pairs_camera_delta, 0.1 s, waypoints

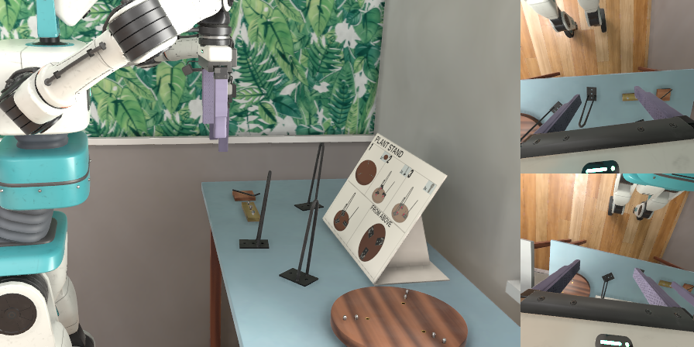R -98 -103 1254, -3 96 29, -25 -29 92, 128. L -116 -89 1638, -3 96 29, -25 -29 92, 128. Base. Camera 666, 3 -96 -29

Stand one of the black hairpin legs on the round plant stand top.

R: position x=+0 y=+0 z=+0 | L: position x=+0 y=+0 z=+0 | base forward=+14 left=+0 turn_left=+0.0
